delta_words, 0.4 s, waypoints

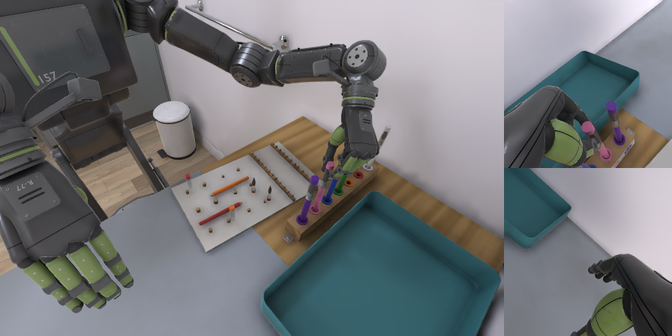R -195 325 151, 0 100 0, 70 0 -71, 96, tips 15 -12 123, 21 106 124, 4 106 125, -13 107 122, -28 104 102. L 171 384 357, -32 94 -9, -27 0 96, 2, tips 15 -33 124, 16 -57 125, 7 -45 63, -10 -43 56, -22 -41 51. Base. Camera 570, 2 73 69, 100 -2 0

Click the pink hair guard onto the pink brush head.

R left 1 tipaway 0 L left 1 down 18 tipaway 0 close 2t503475490i505525488m500500500r500500500l500500500 B500500500
